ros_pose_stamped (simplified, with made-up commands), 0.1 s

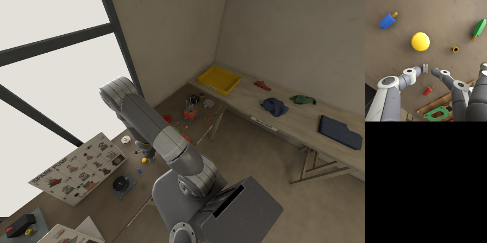R 432 93 836, 2 -2 -100, 89 -45 2, 24, tips 0 -25 176, 30 125 157, 0 23 178, -30 123 159. Base. Camera 0 113 1785, 48 -35 -80, -59 -81 0
pose: {position: {x: 0.4320, y: 0.0932, z: 0.8359}, orientation: {x: 0.850, y: 0.526, z: 0.003, w: 0.011}}
gripper: {position: 0.0243}
thumb: {thumb_x: 0.0000, thumb_y: -0.0249, thumb_z: 0.1759}
index: {index_x: 0.0303, index_y: 0.1247, index_z: 0.1569}
middle: {middle_x: 0.0000, middle_y: 0.0227, middle_z: 0.1782}
ring: {ring_x: -0.0303, ring_y: 0.1226, ring_z: 0.1589}
base: {forward: 0.0000, left: 0.0000, turn_left: 0.000}

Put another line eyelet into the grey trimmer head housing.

pose: {position: {x: 0.4323, y: 0.0930, z: 0.8256}, orientation: {x: 0.851, y: 0.526, z: 0.005, w: 0.012}}
thumb: {thumb_x: 0.0000, thumb_y: -0.0245, thumb_z: 0.1758}
index: {index_x: 0.0303, index_y: 0.1245, index_z: 0.1570}
middle: {middle_x: 0.0000, middle_y: 0.0223, middle_z: 0.1781}
ring: {ring_x: -0.0303, ring_y: 0.1252, ring_z: 0.1564}
